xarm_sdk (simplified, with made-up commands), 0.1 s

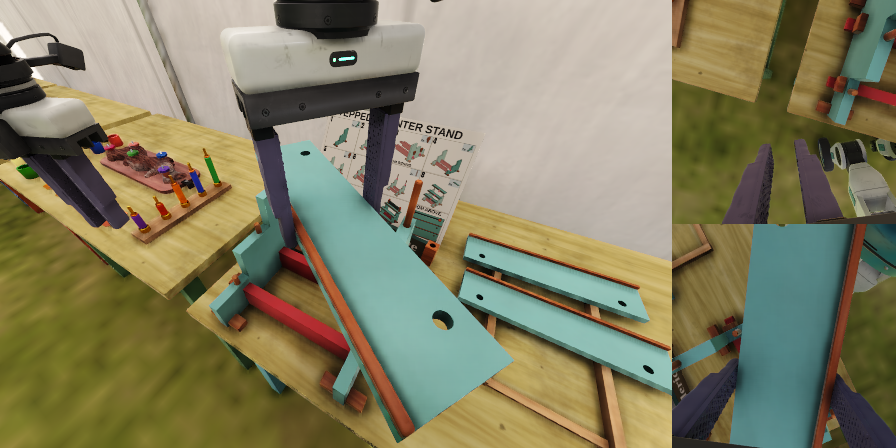R 352 19 352, 0 -1 -100, -48 88 -1, 90. L 412 370 283, 0 1 -100, -4 -100 -1, 23. Base. Head 3 43. Camera 153 4 533, 72 4 -69, 5 -100 0
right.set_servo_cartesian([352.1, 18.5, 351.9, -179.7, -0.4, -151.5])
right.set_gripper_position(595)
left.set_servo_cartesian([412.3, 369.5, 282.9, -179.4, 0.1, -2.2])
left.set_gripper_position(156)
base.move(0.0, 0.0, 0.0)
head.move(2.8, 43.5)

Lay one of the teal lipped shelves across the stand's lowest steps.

right.set_servo_cartesian([350.2, 45.5, 334.4, -180.1, -0.1, -142.5])
right.set_gripper_position(529)
left.set_servo_cartesian([412.2, 369.5, 282.7, -179.4, 0.1, -2.2])
base.move(0.0, -0.1, 0.0)
head.move(2.9, 43.5)
